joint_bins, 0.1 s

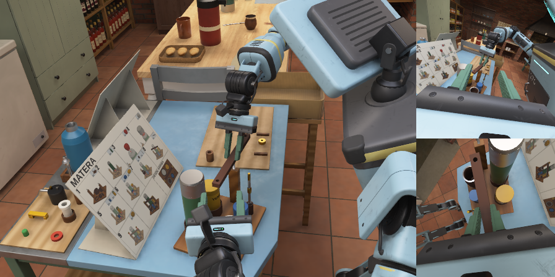R joints 139 37 -114 112 -66 49 -16, 466 -69 220, 7 45 -89, 99 -16 0, 21. L joints 43 51 17 117 -49 75 -36, 408 281 384, 20 -98 -7, -98 -21 5, 57. Torso joints 431. Base. Camera 254 812 909, 25 -78 -57, -96 -25 -8

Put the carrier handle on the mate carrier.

127 116 127 119 131 125 131 23 128 128 128 128 128 128 128 132 128 128 128 128
